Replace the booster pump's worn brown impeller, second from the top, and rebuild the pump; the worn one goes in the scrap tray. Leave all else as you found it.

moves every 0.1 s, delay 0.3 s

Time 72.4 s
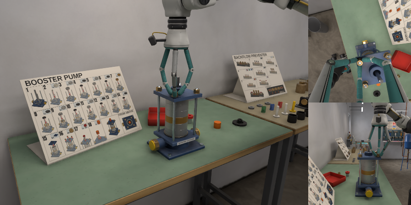C518 R519558449500600500518500598018t500485699i514508700m487508700e602471487

R500499498500491500500t500514495
R500499498500477500500
R500499499500459500500
R500499499500445500500e498517511
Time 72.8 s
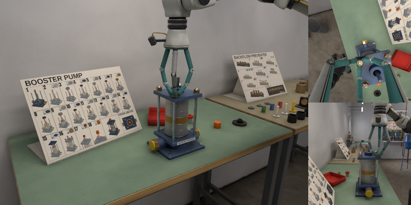C518 R519558450500600500518500598014t500487698i512506699m489507699e602471487

R500499499499436500500
R500498498500432500500
R500499498500430500500e497521510
R500498498500430500500m522490491
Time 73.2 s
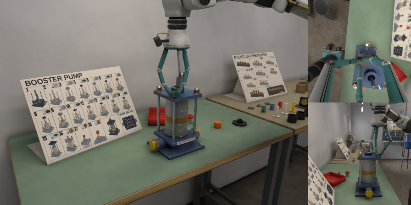C518 R519558450500600500471500596014t500487698i511507699m488506699e601475490

R500498498500430500500e497518507
R500499499500430500500
R500499499500429500500e497518506
R500499498500429500500
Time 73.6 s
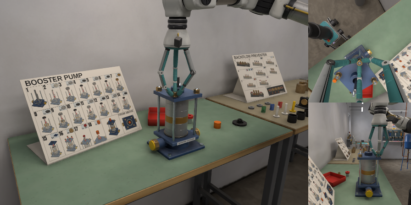C518 R519558449500600500411500545014t500487698i511507699m488506699e600481493

R500499498500430500500e496515503
R500498498500430500500
R500499498500430500500
R500499498500429500500e497513502
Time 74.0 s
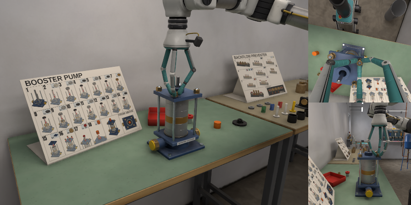C518 R519558450500600500406500465014t500487698i511506699m488506699e599487495

R500499498500430500500
R500498498500430500500
R500498498500430500500
R500499498500429500500e498511501
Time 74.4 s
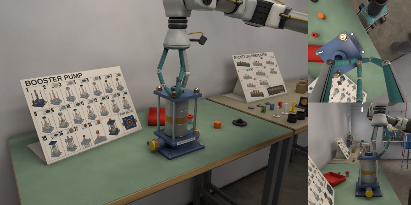C518 R519558450500600500461500408014t500487698i511506699m488506699e598492497

R500498498501430500500
R500497498501430500500
R500496498500431500500e498509500
R500496498500431500500e500507501
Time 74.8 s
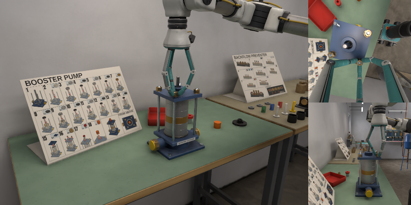C518 R519558450500600499541500409014t500487698i512506699m489506699e597497497

R500497499500443500500
R500498499500464500500
hold
hold
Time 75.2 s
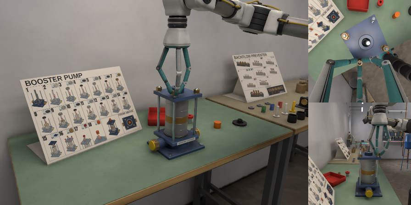C518 R519557450500600500594500466014t500487698i512506699m489507699e597499497

hold
hold
R501492498e502488499
R501483499500501500500i479490491m521490491e503476497
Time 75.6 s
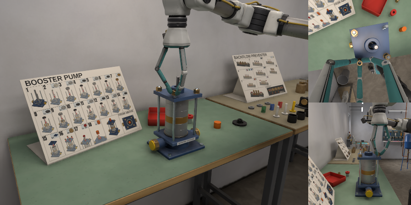C518 R519557450500600500599500487014t500487698i512506699m489507699e596500497

R501471500500506500500e506469496
R503463502500512500500e505473496
R507458509500519500500e511475502
R513457519500524500500
R521464532501528500500
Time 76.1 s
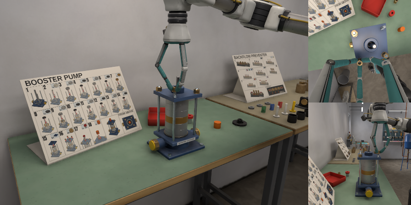C518 R519553450500600500599500485014t500487698i512506699m489507699e597494496

R529476542500529500500
R533493550500529500500e538493537
R536507553500529500500
R536519552500529499500
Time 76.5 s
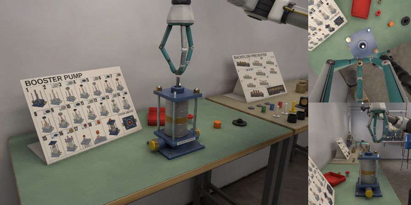C518 R523539455500600500592500461014t500487698i512506699m489507699e602485498

R534528550500529499500
R531537546500529499500
R529542543500529499500
R527547539501529499500
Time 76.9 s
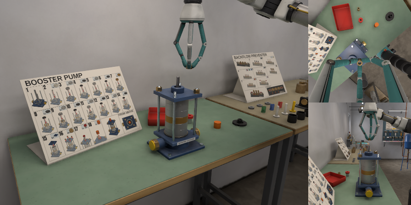C518 R534540473499600500573500432014t500487698i512506699m489507699e616484512

R524551536501529500500e533522523
R522555532501529500500e530524520
R519558528500529500500e527529518
R517560524500529500500e523538516
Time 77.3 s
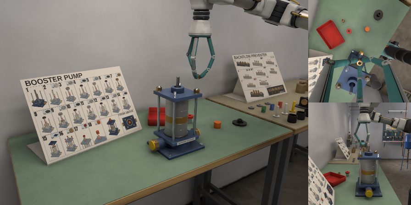C518 R545553488500600499546500411014t500487698i512506699m489507699e629492523

R515563520500529499500
R512564517501529500500
R509564513501529500500
R507563509501529500500
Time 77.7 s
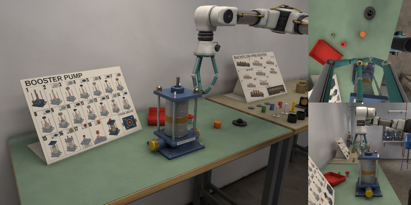C518 R552573499500600500514500401014t500487698i512506699m489507699e638501529

R504559505500528500500e505531502
R503550502500525500500
R501541500500520500500
R501530499501513500500t500513496i478490491
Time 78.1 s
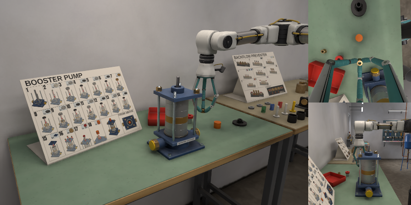C518 R555595504500600500480500402014t500487698i512506699m489507699e642514531

R500521499
R500511499
hold
R500500499500500501500
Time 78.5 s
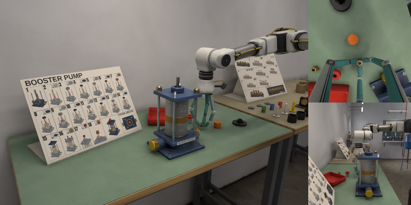C518 R556611505501600500456500410014t500487698i512506699m489507699e642522531

hold
hold
hold
hold
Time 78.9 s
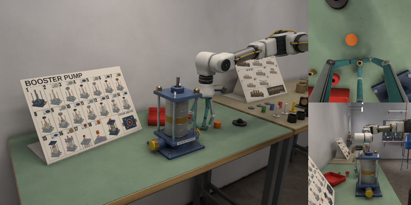C518 R556614505500600500454500411014t500487698i511507699m489507699e642524531

hold
R499499499
hold
Rm522489490
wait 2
R500500499t500506498i489495496m511494496
Rt500501500i500500501m500500501
Rt500499500i501500500m499501500
Rt500498500i501501500m499501500
Rt500498500i501501499m499501499
